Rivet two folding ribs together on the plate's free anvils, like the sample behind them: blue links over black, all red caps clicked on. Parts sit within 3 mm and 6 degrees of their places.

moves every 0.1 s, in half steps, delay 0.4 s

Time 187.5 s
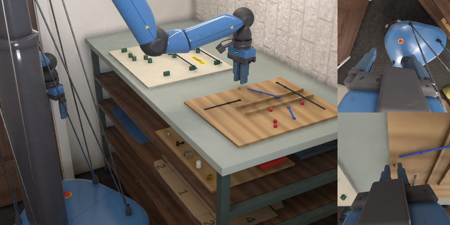C528 R561679634500600500559500419022e485629609 L375728677500600500579500439094e336623625

R498508499
hold
hold
R502500501500500500488
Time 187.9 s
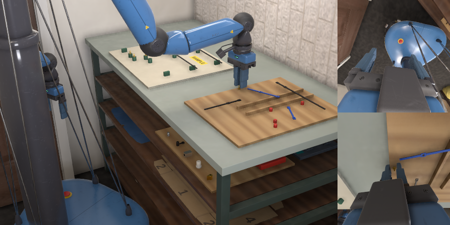C528 R561683634500600500559500419018e485629609 L375728677500600500579500439094e336623625

hold
hold
hold
hold
hold
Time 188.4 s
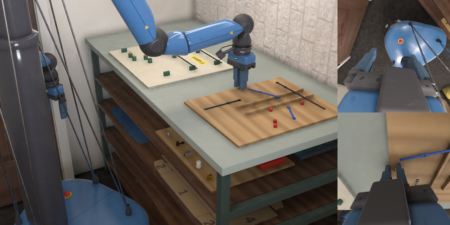C528 R561684634500600500559500419018e485629609 L375728677500600500579500439094e336623625

R498498499500500500497
hold
R500500500
hold
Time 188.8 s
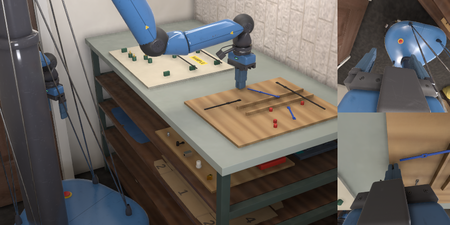C528 R561684634500600500559500419003e485629609 L375728677500600500579500439094e336623625

hold
R500488500
R497474501
R494464504
R489462509
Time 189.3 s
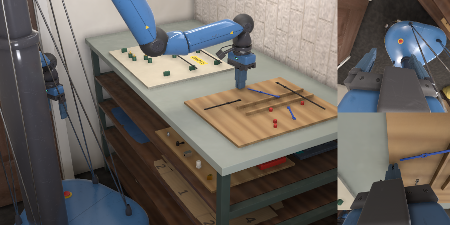C528 R561684634500600500559500419002e485629609 L375728677500600500579500439094e336623625

R477466520
R461476533
R443488548
R431494561
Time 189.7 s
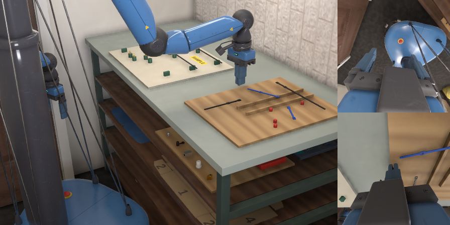C528 R560678635500600500559500419002e485629609 L375728677500600500579500439094e336623625

R419498570
R411500575
R407502581
R407500581
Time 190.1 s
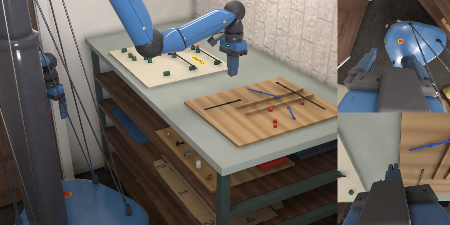C528 R550674643500600500559500419002e478631611 L375728677500600500579500439094e336623625

R407500581
R407500581
R407500582
R407500582
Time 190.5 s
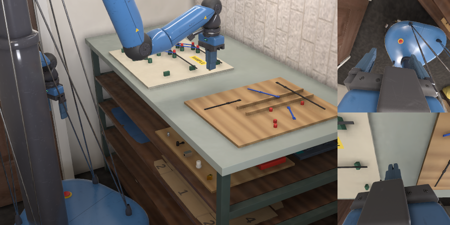C528 R531673660500600499559499419002e469634612 L375728677500600500579500439094e336623625

R407500581
R407500581
R412500578
R421500572
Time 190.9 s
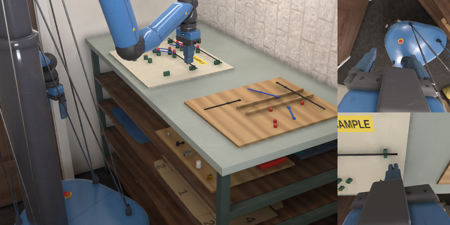C528 R510673678500600499559499419002e463634616 L375728677500600500579500439094e336623625

R430500563
R440500552
R455498540
R469498530
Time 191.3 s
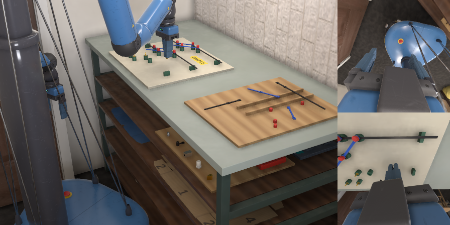C528 R490674695500600499559499419002e460632624 L375728677500600500579500439094e336623625

R481500519
R490500509
R497500503
hold
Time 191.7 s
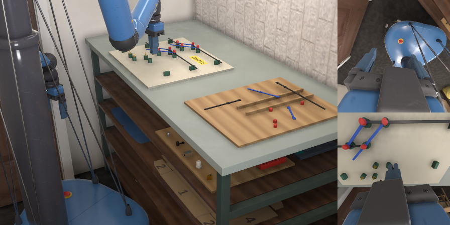C528 R478674705500600500559500419002e458630630 L375728677500600500579500439094e336623625

hold
R501510498
R501520498
R500522500
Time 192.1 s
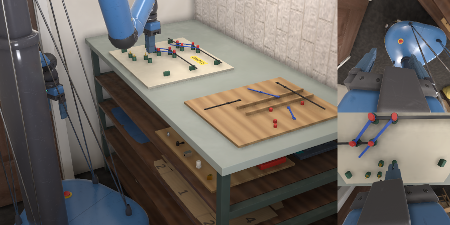C528 R476674707500600500559500419002e458630631 L375728677500600500579500439094e336623625

R500520500
R500516500
R500512500
hold
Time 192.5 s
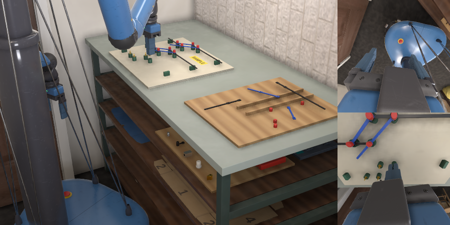C528 R476677707500600500559500419002e458630630 L375728677500600500579500439094e336623625

R500504500
hold
R500502500
hold
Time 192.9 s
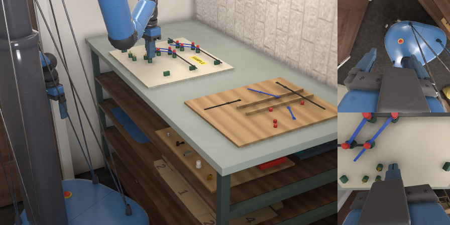C528 R476680707500600500559500419002e458630630 L375728677500600500579500439094e336623625

hold
R500500500500500500520
hold
hold
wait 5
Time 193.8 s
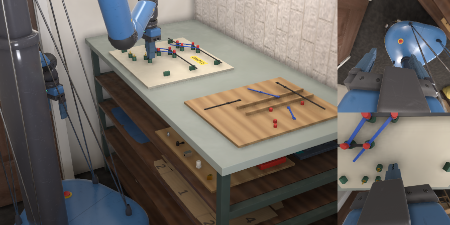C528 R476680707500600500559500419006e458630630 L375728677500600500579500439094e336623625

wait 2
R500492500
R501484498
R504478495
R508476488
R519478475
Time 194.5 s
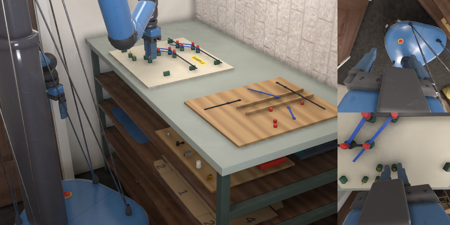C528 R476680707500600500559500419022e458630630 L375728677500600500579500439094e336623625

R531484460500502500500
R543492443500504500500
R554498428
R565500414500504500500
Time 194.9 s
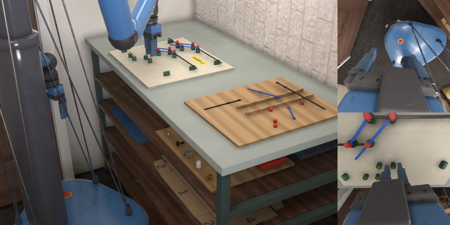C528 R478675705500600500559500419022e458631628 L375728677500600500579500439094e336623625

R572500406
R573500402499504497500
R574500400499506497500
R576500401498506499500
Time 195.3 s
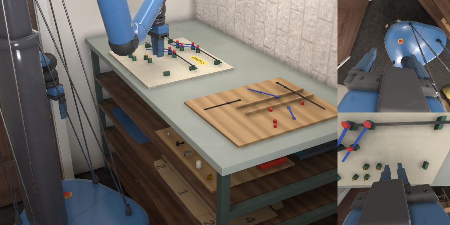C528 R488674691500600500558501418022e459634617 L375728677500600500579500439094e336623625

R575500403498504499500
R575500403498504499500
R575500403498506499500
R576500401
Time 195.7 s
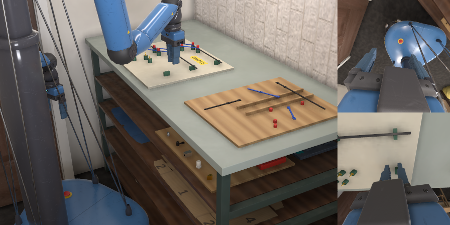C528 R504674670500600501554501416022e458636607 L375728677500600500579500439094e336623625

R576500401499504497500
R577500404499506497500
R577500404
R572500406498504499500
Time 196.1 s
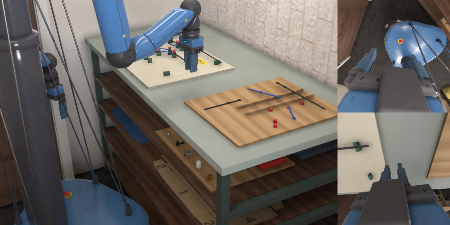C528 R521674648499600500551501414022e459636603 L375728677500600500579500439094e336623625

R567500415498504499500
R559506427498504499500
R550512439
R539514452498502499500
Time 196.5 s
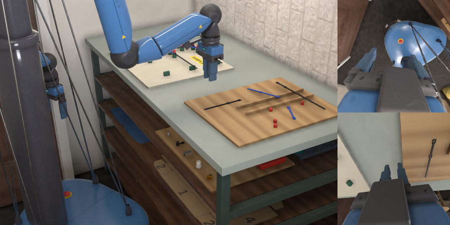C528 R537674627500600501549501413022e465636601 L375728677500600500579500439094e336623625

R529516463
R518512479501502498500
R508508490
R501504496
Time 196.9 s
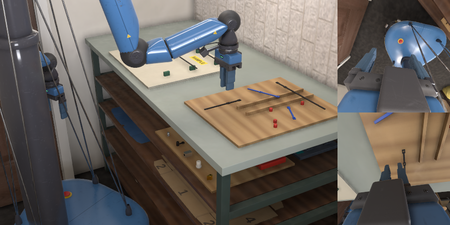C528 R549676612500600500546500411022e472634600 L375728677500600500579500439094e336623625

hold
hold
R500510500500500500496
R498520499
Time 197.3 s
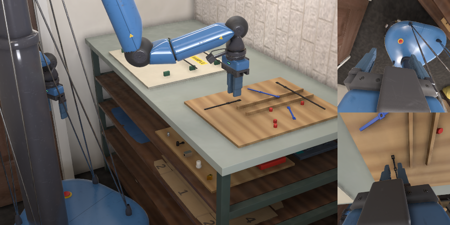C528 R552678607500600501545500411022e474634599 L375728677500600500579500439094e336623625

R498524499
R498524499
R498518499
R500512500
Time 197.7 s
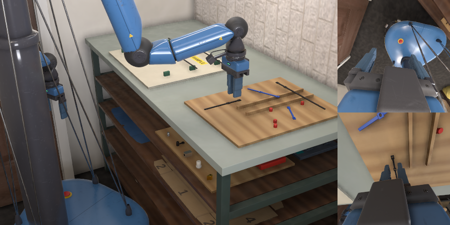C528 R552680607500600500545500411021e473634599 L375728677500600500579500439094e336623625

R500506500
R500502500
R500500500500500500482
hold
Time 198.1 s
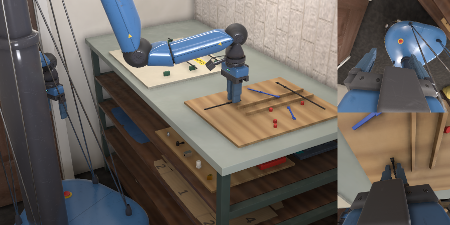C528 R551684607500600500545500411018e472634599 L375728677500600500579500439094e336623625

hold
hold
hold
R500500500
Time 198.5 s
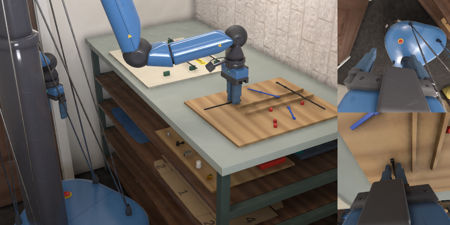C528 R552685607500600500545500411017e472634599 L375728677500600500579500439094e336623625

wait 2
R500486500
R499470502
R496458505500502500500
R491454514500504500500
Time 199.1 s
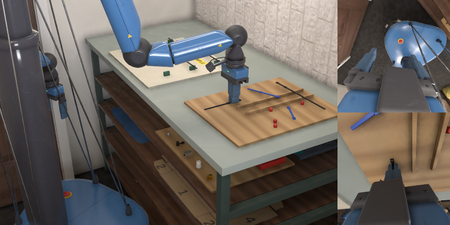C528 R552685607500600500545500411004e472634599 L375728677500600500579500439094e336623625

R480460529499510502500
R470470545499516502500
R457482564500524500500
R445494581500530500500
